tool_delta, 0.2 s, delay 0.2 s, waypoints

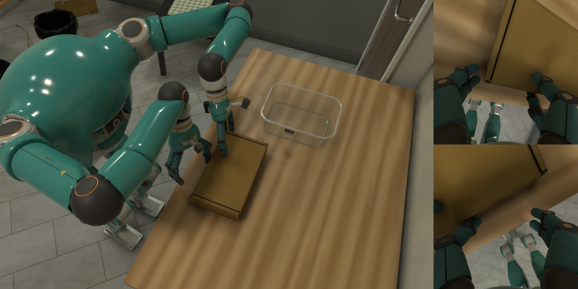R -62 788 474, 16 95 -28, -76 -6 -65, 85, tips 0 -52 145, 12 51 147, -12 50 147. L 33 774 568, 18 95 -25, -11 -23 -97, 92, tips 0 56 145, 12 -53 147, -12 -53 147. Base. Camera 818, 0 82 58, 100 -1 0

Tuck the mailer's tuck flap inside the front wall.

R495503496499500503513t500488498i500500500m500500500 L496497507504498502484t500487502i500500500m500501500 B500500500
